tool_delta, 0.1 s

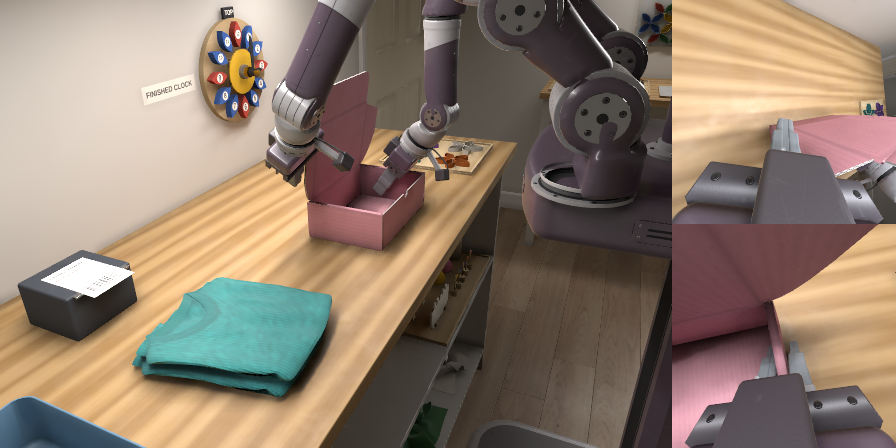R 91 462 1154, -48 81 33, 50 -5 87, 17. L -91 350 932, -14 75 64, 63 -43 65, 0. Base. Camera 492, -1 43 90, 100 3 0

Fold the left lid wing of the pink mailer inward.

R498500502499502500497 L475515492500500500500 B500500500
